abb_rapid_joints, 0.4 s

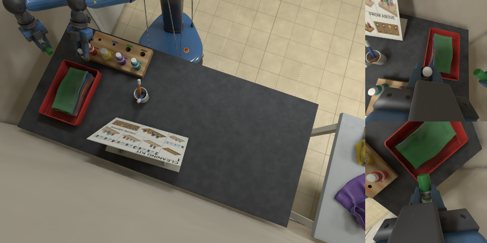R joints 33 32 91 9 -110 -80, 570 -492 221, 27 0 -96, 76 -62 21, 27. L joints -51 47 62 -26 -78 40, 599 -281 259, 63 -11 -76, -17 -98 0, 27. Torso joints 715. Base. Camera 1008 255 1188, -17 -3 -98, -15 99 0
T_ROB_R: MoveAbsJ [32.7,32.4,90.9,9.0,-109.8,-80.4], vmax, fine, tool0;
T_ROB_R: g_MoveTo 26.5;
T_ROB_L: MoveAbsJ [-51.2,47.5,61.5,-25.6,-77.9,39.7], vmax, fine, tool0;
T_ROB_L: g_MoveTo 26.5;
Set_torso [714.9];
Set_base [0.0,0.0,0.0];

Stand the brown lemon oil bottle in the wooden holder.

T_ROB_R: MoveAbsJ [32.3,32.0,91.8,8.3,-109.9,-81.4], vmax, fine, tool0;
T_ROB_R: g_MoveTo 1.3;
T_ROB_L: MoveAbsJ [-49.6,42.8,70.3,-22.9,-79.9,34.0], vmax, fine, tool0;
T_ROB_L: g_MoveTo 0.0;
Set_base [0.5,-0.1,0.0];
